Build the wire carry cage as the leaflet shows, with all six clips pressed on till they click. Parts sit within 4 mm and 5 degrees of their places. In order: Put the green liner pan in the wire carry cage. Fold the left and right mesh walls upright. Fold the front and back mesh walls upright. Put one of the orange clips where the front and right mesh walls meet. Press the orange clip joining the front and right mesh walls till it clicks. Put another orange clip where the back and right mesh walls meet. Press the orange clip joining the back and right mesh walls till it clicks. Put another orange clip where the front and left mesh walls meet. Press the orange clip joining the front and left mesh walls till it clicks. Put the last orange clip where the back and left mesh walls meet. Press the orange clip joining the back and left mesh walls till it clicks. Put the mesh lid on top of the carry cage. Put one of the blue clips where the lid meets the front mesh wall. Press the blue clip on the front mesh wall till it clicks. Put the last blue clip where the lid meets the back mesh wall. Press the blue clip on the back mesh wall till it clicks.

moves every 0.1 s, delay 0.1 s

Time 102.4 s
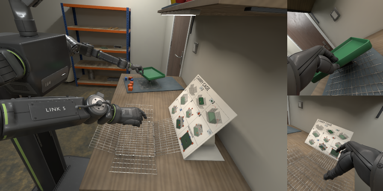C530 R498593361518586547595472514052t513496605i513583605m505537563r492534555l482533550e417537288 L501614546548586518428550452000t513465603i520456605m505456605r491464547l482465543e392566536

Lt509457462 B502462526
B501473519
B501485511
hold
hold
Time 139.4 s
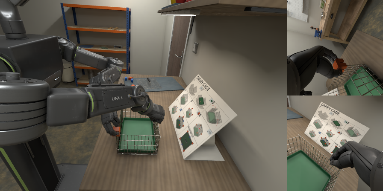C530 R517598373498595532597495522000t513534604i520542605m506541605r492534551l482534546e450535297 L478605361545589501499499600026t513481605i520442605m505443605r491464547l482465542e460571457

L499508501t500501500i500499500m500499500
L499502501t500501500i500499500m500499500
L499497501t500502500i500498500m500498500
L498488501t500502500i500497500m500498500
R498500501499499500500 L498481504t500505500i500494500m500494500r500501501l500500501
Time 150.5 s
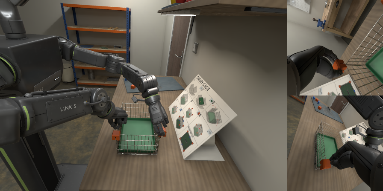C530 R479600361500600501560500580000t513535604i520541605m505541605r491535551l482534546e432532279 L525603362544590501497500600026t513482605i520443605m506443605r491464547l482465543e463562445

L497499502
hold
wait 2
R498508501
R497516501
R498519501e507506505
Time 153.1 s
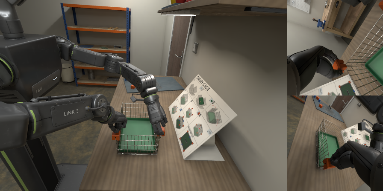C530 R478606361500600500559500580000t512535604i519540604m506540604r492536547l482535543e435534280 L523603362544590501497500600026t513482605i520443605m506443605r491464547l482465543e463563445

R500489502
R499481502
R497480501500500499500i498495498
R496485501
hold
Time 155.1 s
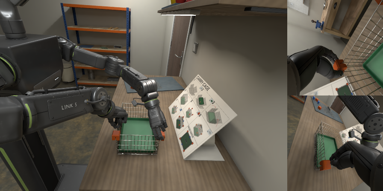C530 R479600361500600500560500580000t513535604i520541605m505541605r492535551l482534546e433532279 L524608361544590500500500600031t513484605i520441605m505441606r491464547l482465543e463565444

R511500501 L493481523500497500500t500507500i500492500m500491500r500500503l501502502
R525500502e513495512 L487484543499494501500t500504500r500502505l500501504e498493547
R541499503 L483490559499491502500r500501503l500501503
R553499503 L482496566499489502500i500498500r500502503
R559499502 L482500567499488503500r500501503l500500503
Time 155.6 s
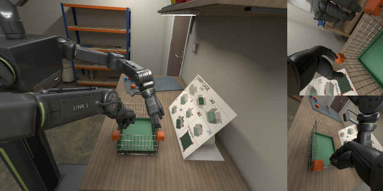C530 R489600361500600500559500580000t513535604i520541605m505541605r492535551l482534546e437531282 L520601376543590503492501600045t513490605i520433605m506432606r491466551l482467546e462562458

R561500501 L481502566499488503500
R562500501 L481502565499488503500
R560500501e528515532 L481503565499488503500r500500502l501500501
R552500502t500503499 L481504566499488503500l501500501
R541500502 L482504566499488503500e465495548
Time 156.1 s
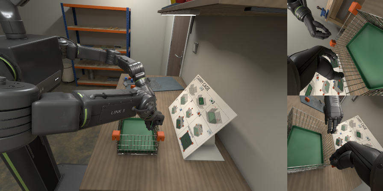C530 R516600361499600500559500580000t513535604i520541605m505541605r492535551l482534546e448535293 L513602404539592508474502597045t513490605i520432605m506432606r491467555l482467549e452563484

R526500501 L481505566499488503500
R513499500 L482505566499488503500
R504499499 L481506565499488503500
L482506565499488503500
L482506564499488502500
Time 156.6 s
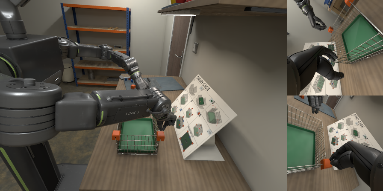C530 R525600362500600500560500580000t513535603i520541605m505541605r492535551l482534546e453539300 L506605434534593513457503590045t513490605i520432605m506432606r491467556l482467550e436561504

L482507565499488502500
L482507565499488502500
L482507564499489503500
L483508564499488503500
L483508564499488503500
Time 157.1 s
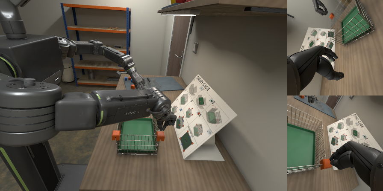C530 R525600362500600500560500580000t513535603i520541605m505541605r492535551l482534546e453539300 L499608462528595516442503581045t513490605i520432605m506432606r491467556l482467550e416557516

L483509564499488502500
L483509563499488502500
L483510563499488502500
L483511563499488502500
L483512564500488502500
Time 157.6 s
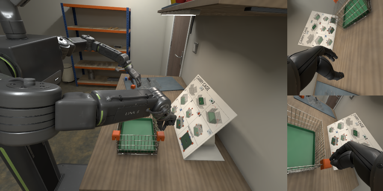C530 R525600362500600500560500580000t513535603i520541605m505541605r492535551l482534546e453539300 L492612491521596519428503569045t513490605i520432605m506432606r491467556l482467550e400550521

L483513563500488503500
L484515563499488503500
L485518560499489502500
L487520551500490502500
L490519538500492501500
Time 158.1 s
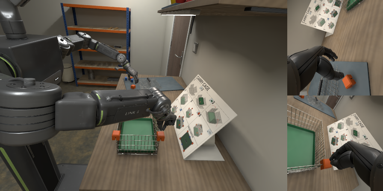C530 R525600362500600500560500580000t513535603i520541605m505541605r492535551l482534546e453539300 L486620519514597520417501556045t513490605i520432605m506432606r491467556l482467550e393547522

L494514522
L497509510
hold
hold
hold
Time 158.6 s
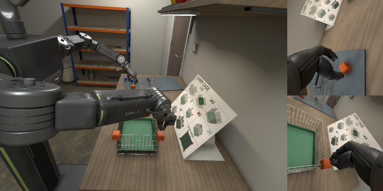C530 R525600362500600500560500580000t513535603i520541605m505541605r492535551l482534546e453539300 L484625527512597521414500551045t513490605i520432605m506432606r491467556l482467550e394548522

hold
hold
R499499498
R499499497 L499499497
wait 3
R499509499 L500508500
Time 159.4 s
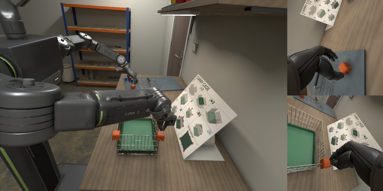C530 R525600361500600500560500580000t513535603i520541605m505541605r492535551l482534546e453539300 L484625526513597521414500551045t513490605i520432605m506432606r491467556l482467550e394548522

R499517500 L501516501
R499521500 L502522502
R499517500 L502521502t500497500i500503500m500504500
R498513499 L501515502t500495500i500505500m500506500
R497512499t501506499i499498499m500498499l500500501 L500509501i500505500
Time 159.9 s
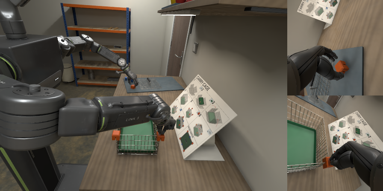C530 R525605362500600500560500580000t513535604i520541605m505541605r492535551l482534546e454542301 L485631527512597520414500551044t513489605i520432605m506432606r491467556l482467550e397551522

R498513499t501511497i498496499m500496498l500499500 Lt500495500i500505500m500506500
R499513499t502513496i498495498m499495498r500500498l500500499 Lt500495500i500506500m500506500
R499514499 Lt500495500i500506500m500506500
Rl500501498 Lt500495500i500506500m500506500
Rm500495497r500501498 Lt500499500i500506500m500501500
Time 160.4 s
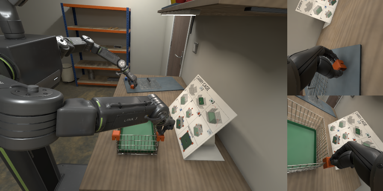C530 R525606362501600500560499580000t512536604i519541605m505540605r492535549l482534545e454543301 L485634527513597521414500551029t513483605i520441606m506441606r491467556l482467550e399553521

Lt500494498i499502499m500503498
Lt501488497i499503498m500505497r500500498l500500498
Lt501483496i499505498m499507497
Lr500500497
L502501500t501486497l501500498
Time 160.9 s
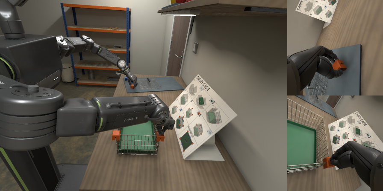C530 R525606362501600500560499580000t512536604i519541605m505540604r492536548l482535544e454543301 L485634528513597521414500551026t513482604i520442605m506443605r491467554l482467548e399553521

L503501500i499507499m500507498r500500498
Lr500500498l501499498
L503500499
Lr500500498l500500498
hold
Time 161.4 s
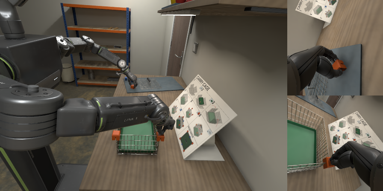C530 R525606362501600500560499580000t512536604i519541605m505540604r492536548l482535544e454543301 L485634528513597521414500551026t513481604i520443605m505443605r492467551l483466546e399553521

Lr500500498l500500498
L501497497
R500516499 L500487490500501500500
R500518499 L500477479500504500500r500499499l500499499
R499519499 L499471464500509501500
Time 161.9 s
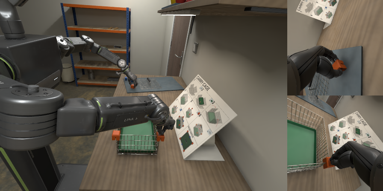C530 R525606362501600500560499580000t512536604i519541605m505540604r492536548l482535544e454543301 L485631526513597521414501552026t513481604i520443606m505443605r492467549l482466544e398552521

R499520499 L498470452500514501500
L498472445500516500500
R499516499 L498476442500517500500r500499499
R499507499 L498478440500517501500
R499496499e499492499 L498480439500517501500
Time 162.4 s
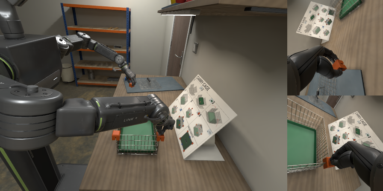C530 R525606362501600500560499580000t512536604i519541605m505540605r492536548l482535544e454543301 L483619505517597518427500568026t513481604i520443606m505443605r492465548l482465543e394547522

R499487499 L497480438499518501500
R498480500l500501499 L495481438499518500500
R497481499 L493480438499518500500
R496488499 L492481437500517500500e519506499
L494483437500517500500e525507498
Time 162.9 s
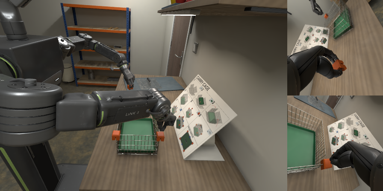C530 R525601362500600500560500580000t513537604i520541605m505540605r492536547l481535543e453539300 L482611478521597513447500585026t513481604i520443606m505443605r492465548l482465543e396548522

L495485437499517500500
L496487438499517500500
Rt501509496m500496498r500501499 L495487438499517500500
Rt500501499i500498499m500499499 L494487438500517500500
Ri500499500m499500500r500499501l501499501 L494488437500517500500
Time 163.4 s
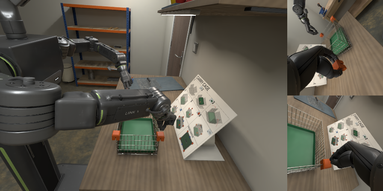C530 R525600362500600500560500580000t513537604i520541605m505540605r492537547l481536543e453538300 L479605451523597507470500596026t513481604i520443606m505443605r492465548l482465543e407552520

Rt500501499r500498502l501499502 L494490437500517500500
Rr500498503 L495494440499516500500e545512478
Rl500499502 L495498449499514500500
Rr500500502 L496501462499510500500
L497503478
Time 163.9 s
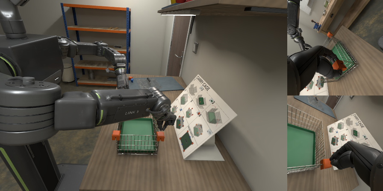C530 R525600362500600500560500580000t512535603i520542605m504541605r492535550l482534545e453538300 L477602426524597502494500600026t513481604i520443606m505443605r492465548l482465543e426558511

Ri499498499m501499499 L498503490
Rt501503499m501498499
hold
hold
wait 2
L498499500
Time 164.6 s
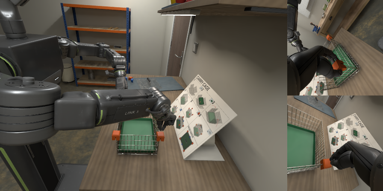C530 R525600362500600500560500580000t513535604i520542605m505541605r492535551l482534545e453538300 L477603422524597500497500600026t513481604i520443606m505443605r492465548l482465543e430559508

L497499500
hold
hold
hold
L496503499500502501500
R498499501 L495506499499503503500
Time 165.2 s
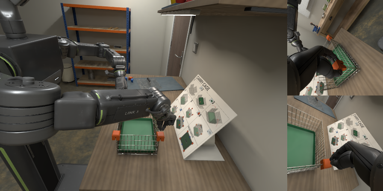C530 R525600362500600500560500580000t513535604i520542605m505541605r492535551l482534545e453538300 L476603422524597500497500600026t513481604i520443606m505443605r492465548l482465543e430559509

R491499509 L495511499
R482499519 L497513499t500489498i499505499m500505499r500499499
R472499532 L498512500t500496500i500502500m500502500r500499500
R465499540 L499508500t500501500i500499500m500499500r500501500
R461499545 L499502500t500501500r500501500
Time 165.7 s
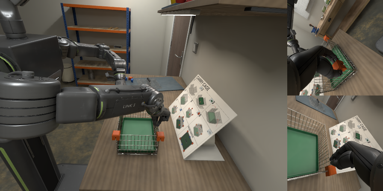C530 R519600369500600500560500580000t513535604i520542605m505541605r492535551l482534545e453536301 L475607421521598499499501600027t513482605i520442606m505443606r492464547l482465543e429561508

R460500546e506478521 L499496500t500501500i500498500m500498500
R459500546m500499499e507478525 L499488500t500502500i500497500m500497500
R459499546e507479528 L501482502t500505500i500493500m500493500r500500501l500500501
R459499545e508483531 L514482515501497499500t500507500i500491500m500491500r500500503l501502502
R460499546m499499500 L529485530501493498500t500505500r499499504l500502505
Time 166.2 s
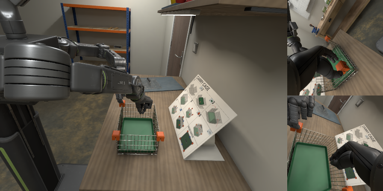C530 R502600390501600500560500580000t513535604i520542605m505541604r492535551l482534545e456526309 L476604422521598499499501600037t513486605i520437606m505437606r492465548l482465543e430560509

R460500546 L539491542502489498500i500497500r500501505l500501503
R460499546 L540496549502487497500l500500502
R460500545 L538500552502487497500r500500502l500500501
R461499544 L535501554503487497500r500500502l500500501
R465499538m501498499e506502533 L531503556503486497500l500500501
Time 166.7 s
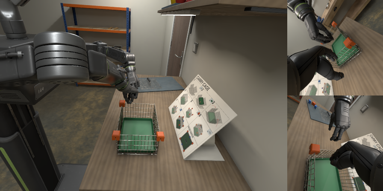C530 R485600410500600500560500580000t513535603i520542605m504541605r492535551l482534545e459523323 L493601442524597505483499599046t512490605i520432606m505431606r492466553l482467547e426557512

R472499530 L528503557503486497500r500500502l500500501
R482500519 L525504559503486496500l501500501
R490500510 L522504560503486496500r500500501l501500501e489494506
L517505561503486496500l500500501
L513506562503486497500l500500501
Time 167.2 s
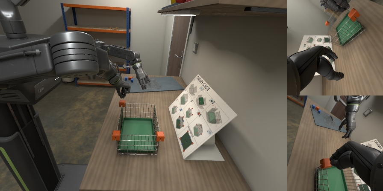C530 R476600422500600500560500580000t513535604i520542605m506541605r492535551l482534545e461524334 L505603468526596513463497593046t512490605i520432606m505431606r492466555l482467549e420556514

Rm499499499 L508507563503486497500
R498499499 L505507564503486497500
L500507564503487497500
L496508564503487497500
L491509563503487497500
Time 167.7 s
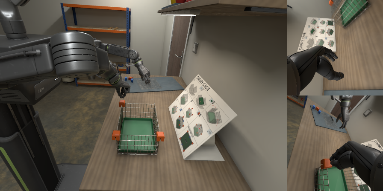C530 R476600422500600500560500580000t513535603i520542605m505541605r492535551l482534545e461524334 L509607496527594522444496583046t512490605i520432606m505431606r492466556l482467550e414554517

L488509562503486497500
L483509561503486497500
L480509560503486497500
L476510559503486497500
L473510558503486497500
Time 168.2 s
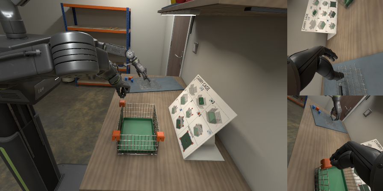C530 R476600422500600500560500580000t513535603i520542605m505541605r492535551l482534545e461524334 L503611524525592531428496570046t512490605i520432606m505431606r492466556l482467550e406553520

L469511556503487497500
L467512555503487497500
L464513553502487497500
L462513551502486497500
L460515549503486497500
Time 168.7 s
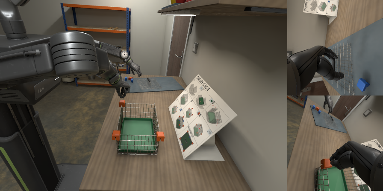C530 R476600422500600500560500580000t513535603i520542605m505541605r492535551l482534545e461524334 L490617549522590538416498554046t512490605i520432606m505431606r492466556l482467550e398550522

L460516545503486497500
L465518538502489498500
L473517529502491499500
L483513517
L491508508501497500500
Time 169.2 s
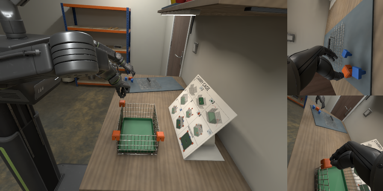C530 R476600422500600500560500580000t513535603i520542605m505541605r492535551l482534545e461524334 L476624567518588544408500538046t512490605i520432606m505431606r492466556l482467550e394548522

hold
hold
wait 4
L499498498
hold
L499498498
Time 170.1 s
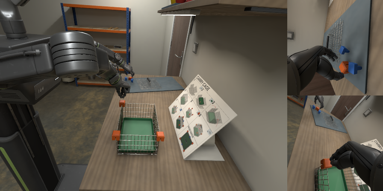C530 R476600422500600500560500580000t513535603i520542605m505541605r492535551l482534545e461524334 L474626569517588545407500537046t512490605i520432606m505431606r492466556l482467550e394549522

hold
hold
R500509500 L501507502
R500517500 L503515505500499500500
R500520500 L504519507
R500517500 L503518508t500497500i500503500m500504500
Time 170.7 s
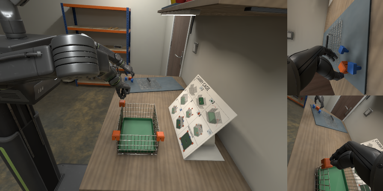C530 R476602422500600500560500580000t513535603i520542605m505541605r492535551l482534545e462526334 L475628570517588545407500536046t512490605i520432606m505431606r492466556l482467550e396551522

R500512499 L502513506t500495500i500505500m500506500
R499510498t501505499i500498499m500498499l501500501 L500508503i500506500
R500511497t501510497i499495498m500495498l501500500 Lt500495500i500506500m500506500
Rt501512496i498494498r500501498l500501499 Lt500495500i500507500m500506500
R501511498i498494498 Lt500495500i500507500m500506500
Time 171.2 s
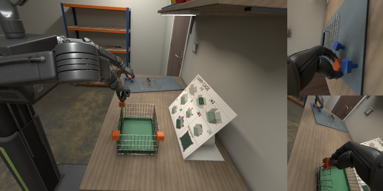C530 R476606422501600501560499580000t513535604i520541605m505540604r492535551l482534546e463529335 L476634572517588545407500536035t513485605i520438606m505438606r492466556l482467550e400556521

Rl500500498 Lt500495499i500507499m500506499
Rr499500498l500501498 Lt500499499i500502499
Lt501493499i499504499
Lt501487497i499505498m500504498r500500498l500500498
Lt501483496i499507498m500506497l501500498
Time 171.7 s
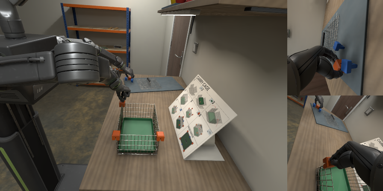C530 R477606422500600501560499580000t513536603i520541605m505540604r491536548l482535543e463530335 L476634572517588545407500536028t513484605i520443605m506443606r492466556l482467550e400557520

Lr500500497
L501500500t501485497l501500498
L502500501t501486497i499508498r500500498
Lm499507498r500500498l500500498
hold
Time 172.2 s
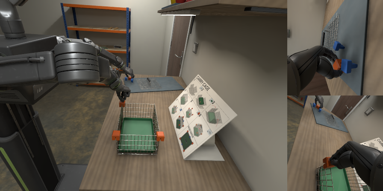C530 R477606422500600500560499580000t513536603i520541605m505540604r491536547l482535543e463530335 L476634572517588545407500536026t513482604i520443605m506443605r492466552l483467547e401557520

Lr500500498l500500498
hold
Lr500500498l500499498
R500512498 L501493497
R500513498 L502481493500501500500
R500514498 L506468483500504500500r500499498l500499499
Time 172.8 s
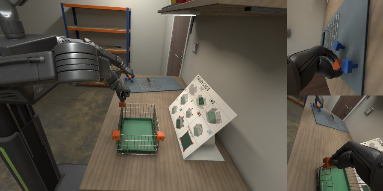C530 R477606422500600500560499580000t513536603i520541605m505540604r491536547l482535543e463529335 L476633572517588545407500536026t513482604i520443605m505443605r492466549l482466544e401557520

R500515498 L510460471500508500500
R501516498 L514460458500512500500
L517464449500514500500
R501511498 L519469444500514500500r499499499
R501503498e499496503 L520475441499514500500
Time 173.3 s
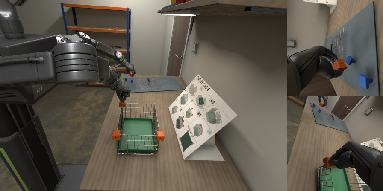C530 R477606422501600501560499580000t513536603i520541605m505540604r491536547l482535543e463530335 L480618559523587543412500547026t513482604i520443605m505443605r492465547l482465543e393546522

R501493498e498491501 L521479440499515500500
R500484499e496484501 L520481438499515500500
R499479499r500501499e496484498 L519481436500515500500
R497482498t501511496 L517483435500514500500
L518485436500514500500
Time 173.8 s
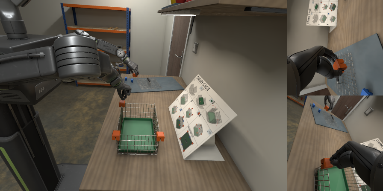C530 R477602422500600500560500580000t513536604i520541605m505540604r491536547l482535543e462525334 L489609533531587537424500564026t513482604i520444605m505443605r491465547l482465543e390543522

L519488436499514500500
L520489437499515500500
L520490437499515500500
Rt501507497i499496498m500497498r500500499l500500499 L519491436500515499500
Rt500502500i500499500m500499500r500499500l500499500 L518492436500514499500
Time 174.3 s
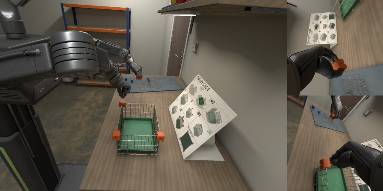C530 R477600422500600500560500580000t513537604i520541605m505540604r491536547l482535543e461524334 L498603505538588530439500579026t513482604i520444605m505443605r491465547l482465543e397548522

Rt500501499m499500500r500499502l501499502 L519492436500514499500
Rr500499503 L519493436500514500500
Ri500500499m499500500r500499503l501499503 L519495436499514500500e540522486
L519495436500514500500e542520483
Rt500503499r500500501 L519496437500514500500e543518480
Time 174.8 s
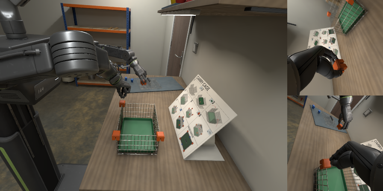C530 R477600422500600500560500580000t513535604i520541605m504541605r491535549l482534545e461524334 L506601477544588521458500591026t513482604i520444605m505443605r491465547l482465543e411557518

Rr500500501 L519497436500514500500
L519497436499514499500
L519499436499514499500
Rm501499499 L519500437500514499500
L519502437500514500500
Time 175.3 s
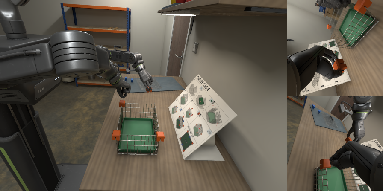C530 R477600422500600500560500580000t512535604i520540605m504541605r491535551l482534546e461524334 L515600449547588511478500598026t513482604i520444605m505443605r491465547l482465543e429565507

L517504442500513500500
Rt500503499 L514505451500511500500
L509506465500508499500
L505505480
L501503491
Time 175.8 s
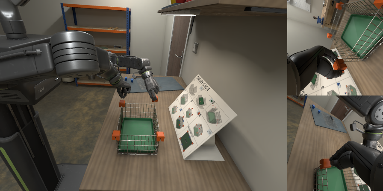C530 R477600422500600500560500580000t512534604i520540605m505541605r491535551l482534546e461524334 L522602426548588502496500600026t513482604i520444605m505443605r491465547l482465543e444570493

L500501497
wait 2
Ri501501500
hold
Rm499500500
L498499499
L497499499
